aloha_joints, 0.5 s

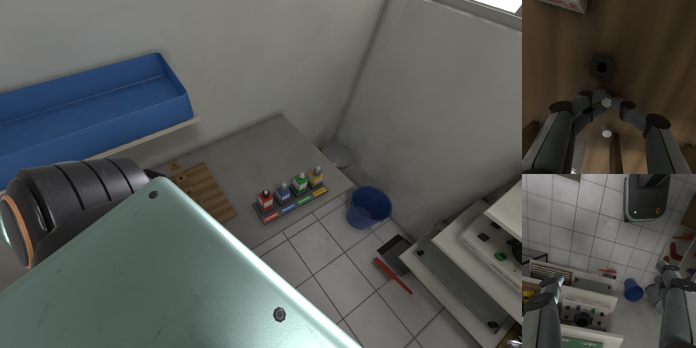R joints -6 76 124 76 -93 -57, 375 -404 368, 0 0 -100, 0 100 0, 126, tips 0 -75 146, 12 74 147, -12 74 147. L joints -34 51 73 63 -46 -118, 182 579 26, 0 0 -100, 16 99 0, 5, tips 0 11 144, 12 -12 146, -12 -11 146. Torso joints 924. Base. Head 40 55. Camera 107 46 875, 44 37 -82, 64 -77 0
[-0.592, 0.884, 1.269, 1.096, -0.808, -2.058, 0.04, 0.000, 0.011, 0.144, 0.012, -0.012, 0.146, -0.012, -0.011, 0.146, -0.099, 1.332, 2.156, 1.319, -1.619, -1.003, 1.00, 0.000, -0.075, 0.146, 0.012, 0.074, 0.147, -0.012, 0.074, 0.147, 0.924, 0.000, 0.000, 0.000, 0.696, 0.961]

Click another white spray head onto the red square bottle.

[-0.750, 0.998, 1.529, 1.010, -0.849, -1.735, 0.00, 0.000, 0.005, 0.142, 0.012, -0.006, 0.144, -0.012, -0.007, 0.144, -0.101, 1.336, 2.155, 1.321, -1.615, -1.004, 1.00, 0.000, -0.075, 0.146, 0.012, 0.074, 0.147, -0.012, 0.074, 0.147, 0.924, 0.000, 0.000, 0.000, 0.694, 0.961]
